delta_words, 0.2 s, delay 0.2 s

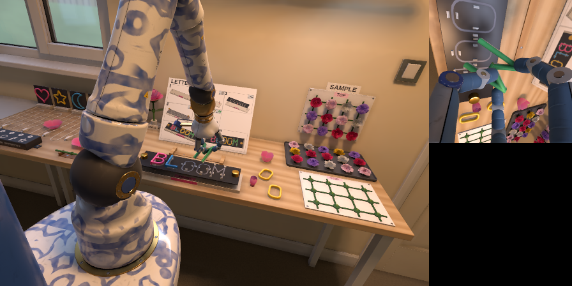R 6 427 740, 10 93 36, 52 -35 77, 31, tips 0 -12 142, 28 12 146, -26 10 145. Base. Camera 550, 4 48 88, 100 -8 0

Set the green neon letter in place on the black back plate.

R right 33 down 17 near 12 tipnear 20 ccw 14 tipleft 10 close 15t500501499i486496495m511499497
